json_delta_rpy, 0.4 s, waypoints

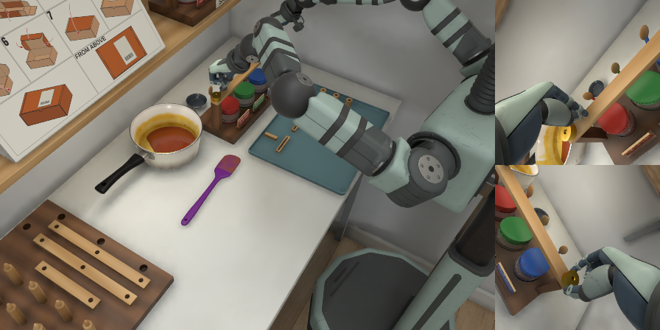R 687 -73 148, -1 0 -100, 90 44 -1, 12, tips 8 21 105, 16 55 106, 6 37 58, -8 34 53. L 651 167 145, 1 0 -100, -99 -16 -1, 0, tips 7 -42 102, 15 -36 103, 5 -36 62, -8 -34 55. Base. Camera -48 888 971, 42 -50 -76, -74 -67 3

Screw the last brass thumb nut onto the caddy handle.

{"right": {"position": {"x": 0.3, "y": 0.1, "z": -0.2}, "rotation": {"roll": -0.1, "pitch": 0.0, "yaw": -0.1}, "grip": 0.22, "thumb": {"thumb_x": 5.6, "thumb_y": -5.4, "thumb_z": 0.3}, "index": {"index_x": -3.6, "index_y": 5.6, "index_z": 0.4}, "middle": {"middle_x": 0.0, "middle_y": -0.2, "middle_z": -0.7}, "ring": {"ring_x": 0.0, "ring_y": 0.0, "ring_z": -0.8}}, "left": {"position": {"x": -0.9, "y": 1.2, "z": -4.4}, "rotation": {"roll": 0.1, "pitch": 0.3, "yaw": 0.0}, "thumb": {"thumb_x": 5.7, "thumb_y": 5.8, "thumb_z": 2.7}, "index": {"index_x": -1.1, "index_y": -5.4, "index_z": 2.4}, "middle": {"middle_x": 0.0, "middle_y": 0.2, "middle_z": -0.1}, "ring": {"ring_x": 0.0, "ring_y": 0.0, "ring_z": 0.1}}}
